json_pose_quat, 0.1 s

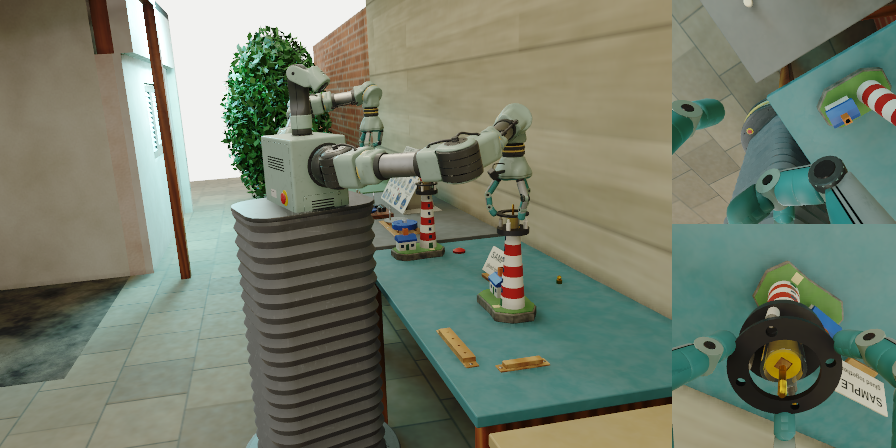R 439 -444 298, 0 0 -100, 25 97 0, 77, tips 0 -47 146, 41 24 146, -40 24 147. L 474 400 387, -1 0 -100, 96 -28 -1, 77, tips 0 -26 103, 49 -28 147, -49 -28 146. Base. Camera -572 -1572 643, 39 89 -23, 91 -41 -7
{"right": {"position": [0.439, -0.444, 0.298], "rotation": [0.002, 0.128, 0.992, 0.000], "gripper": 0.077, "thumb": [0.000, -0.047, 0.146], "index": [0.041, 0.024, 0.146], "middle": [-0.040, 0.024, 0.147]}, "left": {"position": [0.474, 0.400, 0.387], "rotation": [0.002, -0.801, -0.599, 0.003], "gripper": 0.077, "thumb": [0.000, -0.026, 0.103], "index": [0.049, -0.028, 0.147], "middle": [-0.049, -0.028, 0.146]}, "base": [0.000, 0.000, 0.000]}

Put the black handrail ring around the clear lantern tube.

{"right": {"position": [0.438, -0.446, 0.291], "rotation": [0.004, 0.133, 0.991, 0.004], "gripper": 0.063, "thumb": [0.000, -0.037, 0.145], "index": [0.025, 0.016, 0.144], "middle": [-0.024, 0.016, 0.144]}, "left": {"position": [0.474, 0.401, 0.387], "gripper": 0.076, "thumb": [0.000, -0.026, 0.104], "index": [0.049, -0.027, 0.147]}}
